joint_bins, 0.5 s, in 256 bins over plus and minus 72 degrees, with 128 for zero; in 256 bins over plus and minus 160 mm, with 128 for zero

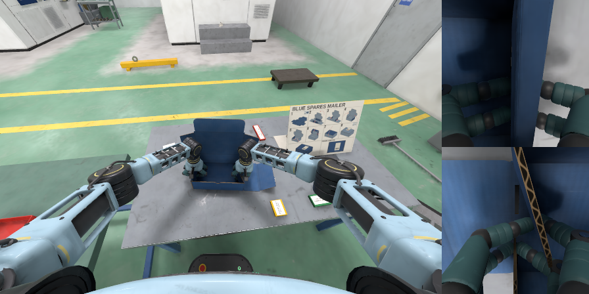R joints 60 18 -92 60 70 -66 -42, 511 -110 16, 1 1 -100, 3 100 1, 0, tips 18 14 120, 19 28 130, -19 6 125, -19 -8 125. L joints 56 14 -82 49 65 -72 -53, 517 134 6, -6 4 -100, 2 100 4, 4, tips 19 11 105, 19 -9 103, -19 -10 104, -19 10 104. Torso joints 811. Base. Head 0 50. Camera 124 0 707, 64 0 -76, 0 -100 0

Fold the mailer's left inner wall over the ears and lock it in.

128 128 128 128 128 128 128 0 128 128 128 128 128 128 128 128 128 128 128 128 128 127 128 127 128 128 127 5 128 131 129 128 124 129 128 124 130 128 133 130 128 128 128 128 128 128
